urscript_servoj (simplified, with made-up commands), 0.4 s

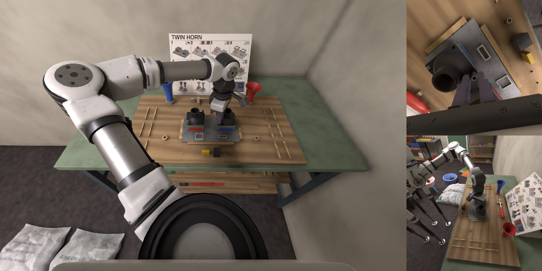R joints -48 110 94 113 73 79 -129, 688 -68 961, 0 0 -100, -92 40 0, 16. Torso joints 640. Base. Head 0 52. Camera 245 0 1424, 61 0 -79, 0 -100 0
servoj([-0.8462, 1.9146, 1.6324, 1.9679, 1.2714, 1.3863, -2.2445])
rq_move(217)
set_torso([0.640])
set_base([0.000, 0.000, 0.0000])
set_head([0.0010, 0.9143])

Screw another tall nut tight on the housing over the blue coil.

servoj([-0.8454, 1.9250, 1.6415, 1.9696, 1.2645, 1.3718, -2.4471])
rq_move(240)
set_torso([0.639])
